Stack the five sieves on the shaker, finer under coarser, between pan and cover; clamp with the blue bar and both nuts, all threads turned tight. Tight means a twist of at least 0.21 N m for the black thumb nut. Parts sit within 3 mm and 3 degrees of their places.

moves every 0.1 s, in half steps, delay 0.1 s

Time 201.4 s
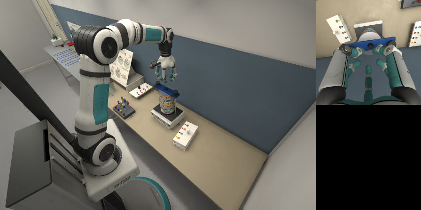C544 R504636440500600500524500597044t500470647i528490647m518524647r483524647l471491646e450547357

R543530451500412500500
R537542454500412500500
R527550466499424498500
R518552477499442498500
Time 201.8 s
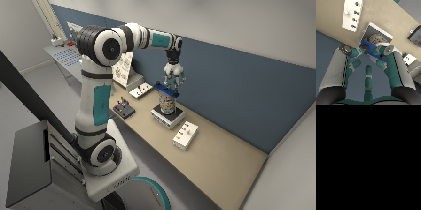C544 R513645430500600500456500590044t500470647i529491647m517524646r483524646l472491646e454547355

R507546487500464500500
R502534495500484500500
R498518496
hold
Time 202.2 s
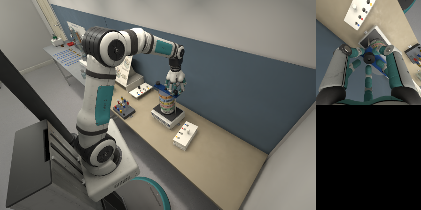C544 R514653429500600499441500581044t500470647i529491647m517524646r483524646l472491646e456548357

hold
hold
Rt500501500i499501500m500499500r500499500
R501498497500502500500t500505500i496502500m498496500r502496500l504501500
R501498497500510500500t500508500i492503500m496494500r505493500l507502500
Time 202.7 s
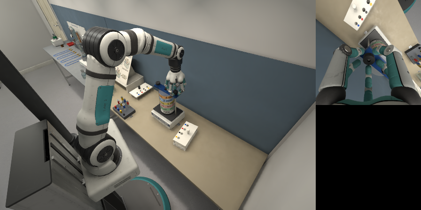C544 R514653429500600500441500581044t500470647i528491647m517524646r483524646l472491646e456548357

R499498498502526499500t500510500i490503500m494492500r506491500l510503500
R498498496502554499500t500502499i497501499m498498499r502498499l503501499
R498496496500578500500t500506497i490503495m493491495r506492495l509503495
R501498497500592500500t500513492i481507488m488484488r511485488l516505489
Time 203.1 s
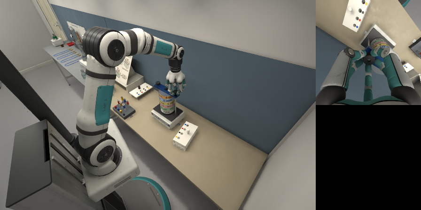C544 R514653429500600500460500592029t500478647i522492647m514519647r487518647l479493646e456548356

R501498497500594500500t500517490i476509484m485480485r514480485l522507486
R501496497500594500500t500514492i479510487m485485488r510482488l518504490
R499496498502596499500t500516491i478511485m483484486r510481487l519503489
R499496498502596499500i478512485m482484486
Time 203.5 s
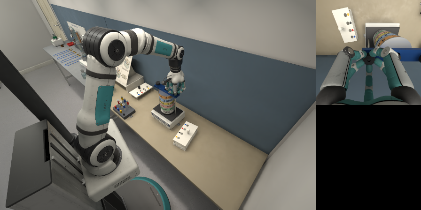C544 R514653429500600499526501596026t500479645i520491645m515515645r490518645l482496644e456548357

R500496500500596500500m482485486l519502489
R500496500500596500500
R500496500501590497500
R502496499502564499500
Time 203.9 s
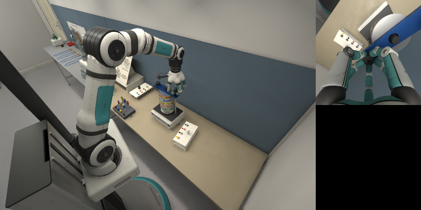C544 R514654428499600499583501556026t500479645i520491645m515515645r490517644l481495644e456548357

R502496499502536499500i479513486m482486487r509480488l520501489
hold
hold
hold
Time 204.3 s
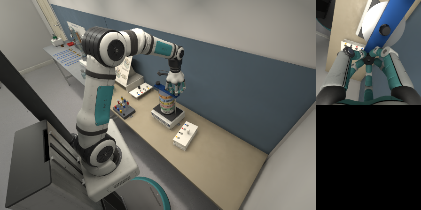C544 R514654428500600500596500528026t500479645i520491645m514516645r489517645l481495644e456548357

R502496499500512500500
R502496499500528500500i479513486m481486487l520500489
R503496501502550499500
R502496499502566499500
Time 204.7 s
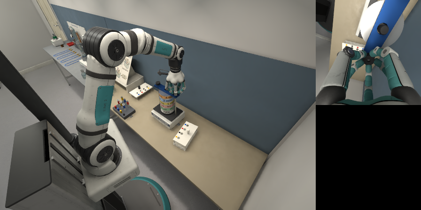C544 R514654428499600499599501515026t500479645i520491645m514516645r489517645l481494644e456548357

R502496499501556497500
R502496499499534498500
hold
R502496499502504499500
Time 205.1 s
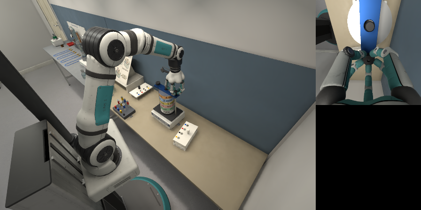C544 R514654428500600499599500483026t500479645i520492645m513516645r488517645l481494644e456548357

R502496499502502499500
hold
Ri480514486m482486487r510481487l521500488
R502496499502512499500
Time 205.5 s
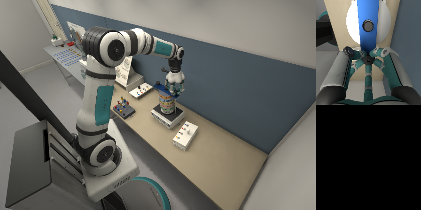C544 R514654428500600499598500481026t500479645i520492645m513516645r488517645l481494644e456548357

R502496499502526499500
R503496501502550499500
R503496501500568500500
R504496498500556500500
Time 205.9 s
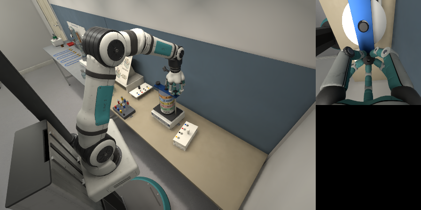C544 R514654428500600500593500463026t500479645i520492645m513516645r488517645l481494644e456548357

R504496498501532497500
R504496498501516497500
hold
hold
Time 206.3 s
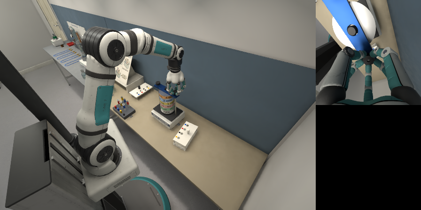C544 R514654428500600500579500439026t500479645i520492645m513516645r488517645l481494644e456548357

R504496498502512499500
R504496498502528499500t500517490m481487487
R504496498500556500500
R504496498499582498500
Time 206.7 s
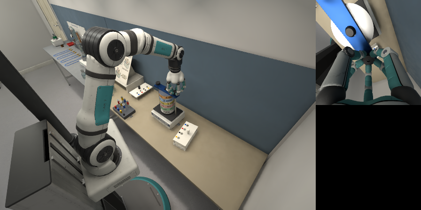C544 R514654428500600500573500432026t500479645i520492645m513516645r488517645l481494644e456548357

R504496498499594498500
R504496498502592499500i481513487r509479486l523497487
R501496497502568499500i484515488m478490488r506477487l524492488
R501496497501538497500i486519488m477491487r503475486l526487487
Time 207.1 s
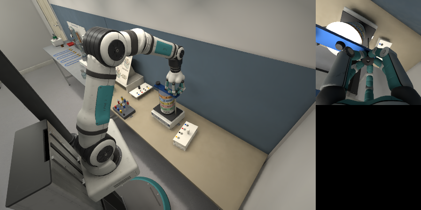C544 R514654429499600500521500402026t500480645i516489644m515514644r493520645l479500644e456548357

R501496497499518498500i487522488m478491488r500474487l526483487
R501496497500508500500i488523488m478492488r499473487l527482486
Ri489524489l528486486
Ri490522490r499471486l521507487
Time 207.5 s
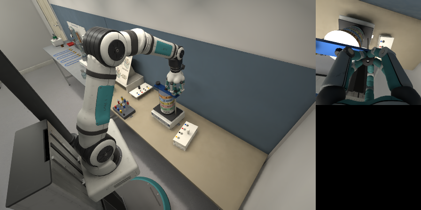C544 R515654429500600500505500400025t500481644i515490643m512515644r493521645l483485644e456548357

Rt500512494i493505495m490492493r505478489l509510495
R492496497t500505497i500497500m498497498r502493497l503505498
R492494497t500501500i501491503m503499501r501501500l500501500
R492488497t500500499i501491502m502500500r500501500l499501500
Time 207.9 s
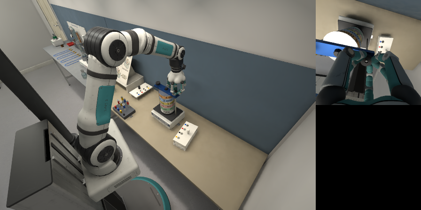C544 R515653429500600500504500400024t500480645i515506641m509515644r491520645l490479641e456548357

R494480496t500500499i501493501l500500499
R494468496t500500499i500496500m500501499r499500500l500500499
R495460496t500497500i503497500m502503500r498502500l498500500
R494456492t500491501i510495502m506508501r493505500l490500502
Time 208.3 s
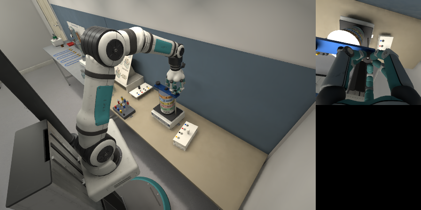C544 R514650429500600500503500400027t500479644i517497643m511516644r491522645l487479641e455547356

R488458486t500487502i514493503m509511502r490507501l484503504
R479460477t500485502i516493503m510513502r489509501l480507505
R472462472t500486501i516494502m509512502r490510501l481506504
R468466467m506509501l487504502
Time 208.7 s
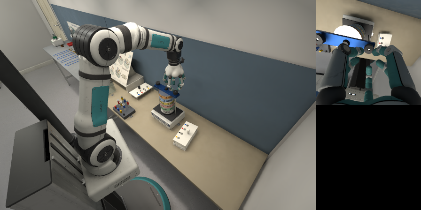C544 R512641426500600500504500400050t500467646i529491645m519526646r482528646l473482645e451544351

R463470463i507497500r496504500l492502500
R458474457m502503500l496501500
R453478452
R453484452
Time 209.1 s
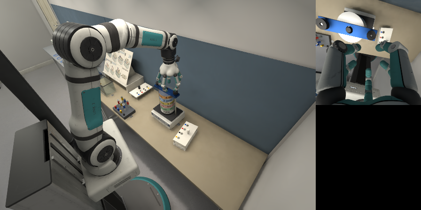C544 R504635419500600500504500400069t500457646i540487646m525534647r476534647l460486646e444540343

R459488458
R471492470
R482494482
R491496491
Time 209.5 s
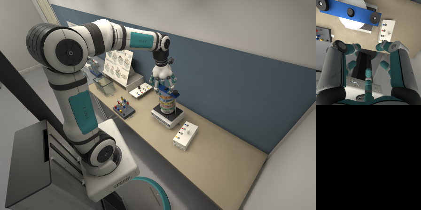C544 R495632410500600500504500400070t500457646i541487646m525535647r475535646l460487647e436538333

R497498495
hold
hold
hold
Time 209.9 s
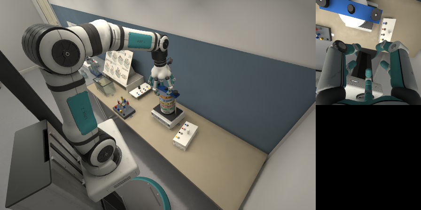C544 R494632410500600500504500400070t500457646i541487646m525535647r475535646l460487647e436537333

hold
hold
hold
hold
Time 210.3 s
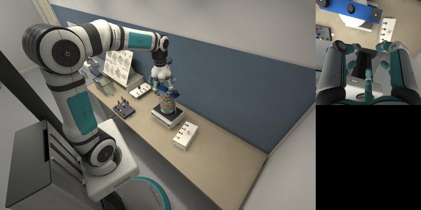C544 R494632410500600500504500400070t500457646i541487646m525535647r475535646l460487647e436537333

hold
hold
hold
hold
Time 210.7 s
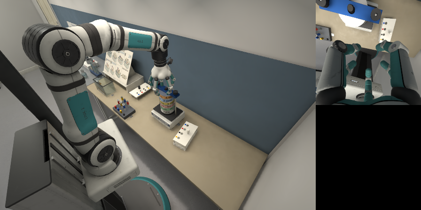C544 R494632410500600500504500400070t500457646i541487646m525535647r475535646l460487647e436537333

done
